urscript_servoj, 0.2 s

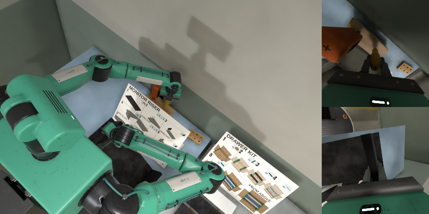R joints 65 29 -97 137 48 -61 -68, 303 48 270, 2 57 -82, 2 82 57, 16. L joints 72 0 -92 47 78 -77 77, 708 -26 165, 0 0 -100, 48 -88 0, 27. Torso joints 847. Base. Camera 14 -324 1378, 45 22 -86, 63 -77 14
servoj([1.1306, 0.5063, -1.6917, 2.3877, 0.8373, -1.0620, -1.1789]) # right
rq_move(218) # right
servoj([1.2622, 0.0025, -1.6001, 0.8222, 1.3576, -1.3390, 1.3508]) # left
rq_move(192) # left
set_torso([0.847])
set_base([0.000, 0.000, 0.0000])

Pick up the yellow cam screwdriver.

servoj([1.1182, 0.5204, -1.6914, 2.3905, 0.8204, -1.0362, -1.1854]) # right
rq_move(255) # right
servoj([1.2770, 0.0146, -1.5988, 0.8497, 1.3665, -1.3497, 1.3630]) # left
rq_move(255) # left
set_torso([0.848])
set_base([0.000, 0.000, -0.0002])
